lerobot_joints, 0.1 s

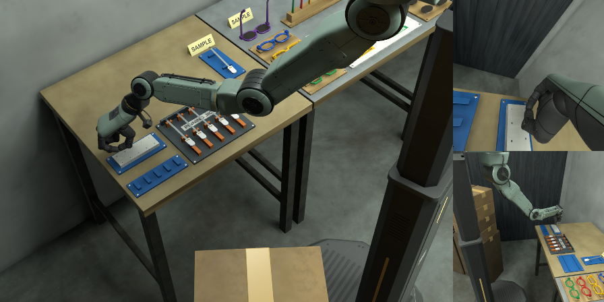R joints -16 33 52 21 -54 -38, 720 267 32, 0 0 -100, 70 72 0, 0, tips 22 47 128, 26 62 130, 8 52 80, -13 48 72. Torso joints 741. Base. Camera -288 944 1324, 43 -50 -75, -80 -60 -5
{"j1.pos": -16.3, "j2.pos": 33.4, "j3.pos": 51.6, "j4.pos": 21.4, "j5.pos": -53.6, "j6.pos": -37.7, "grip.pos": 0, "thumb_x.pos": 22.4, "thumb_y.pos": 47.0, "thumb_z.pos": 128.4, "index_x.pos": 25.8, "index_y.pos": 62.3, "index_z.pos": 130.2, "middle_x.pos": 8.4, "middle_y.pos": 52.2, "middle_z.pos": 80.1, "ring_x.pos": -13.1, "ring_y.pos": 48.4, "ring_z.pos": 71.8, "t1.pos": 741.0, "forward.pos": 0.0, "left.pos": 0.0, "turn_left.pos": 0.0}

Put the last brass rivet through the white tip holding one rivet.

{"j1.pos": -13.3, "j2.pos": 27.7, "j3.pos": 61.9, "j4.pos": 22.1, "j5.pos": -59.1, "j6.pos": -39.0, "grip.pos": 0, "thumb_x.pos": 22.9, "thumb_y.pos": 49.7, "thumb_z.pos": 127.0, "index_x.pos": 26.2, "index_y.pos": 59.5, "index_z.pos": 128.8, "middle_x.pos": 8.4, "middle_y.pos": 53.2, "middle_z.pos": 78.1, "ring_x.pos": -13.1, "ring_y.pos": 49.4, "ring_z.pos": 70.6, "t1.pos": 741.0, "forward.pos": 0.0, "left.pos": 0.0, "turn_left.pos": 0.0}
